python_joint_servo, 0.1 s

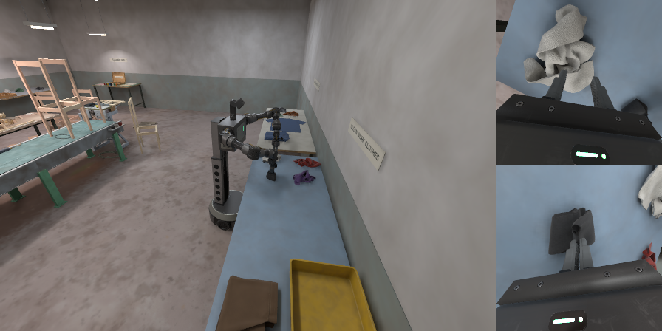R joints 89 33 -108 99 -49 11 -31, 512 -129 89, -7 44 -89, -12 89 45, 5. L joints 105 33 -117 117 -68 3 29, 466 233 141, 1 0 -100, 60 -80 1, 46. Torso joints 753. Base. Camera 811 -1887 1180, -26 82 -50, 95 31 2
right.servo_j([1.555, 0.569, -1.892, 1.727, -0.854, 0.189, -0.532])
right.gripper.move(0.005)
left.servo_j([1.837, 0.573, -2.040, 2.050, -1.179, 0.044, 0.507])
left.gripper.move(0.046)
torso.move(0.753)
base.move(0.000, 0.000, 0.000)

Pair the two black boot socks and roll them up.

right.servo_j([1.500, 0.623, -1.888, 1.677, -0.792, 0.252, -0.615])
right.gripper.move(0.000)
